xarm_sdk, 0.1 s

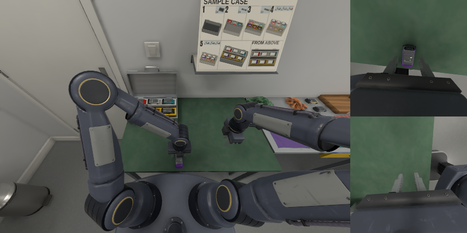R 319 -262 157, 0 0 -100, -100 0 0, 30. L 277 -21 66, 0 0 -100, 6 -100 0, 57. Base. Head 0 52. Camera 47 -1 706, 61 0 -79, 0 -100 0
right.set_servo_cartesian([319.2, -262.3, 157.0, 179.9, 0.0, -90.0])
right.set_gripper_position(232)
left.set_servo_cartesian([277.5, -21.1, 66.4, 179.9, 0.1, 3.6])
left.set_gripper_position(440)
base.move(0.0, 0.0, 0.0)
head.move(0.1, 52.1)

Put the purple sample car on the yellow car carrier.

right.set_servo_cartesian([319.2, -262.1, 157.0, 179.9, -0.1, -90.0])
left.set_servo_cartesian([266.6, -21.6, 51.8, 179.9, 0.1, 0.9])
base.move(0.0, 0.1, 0.0)
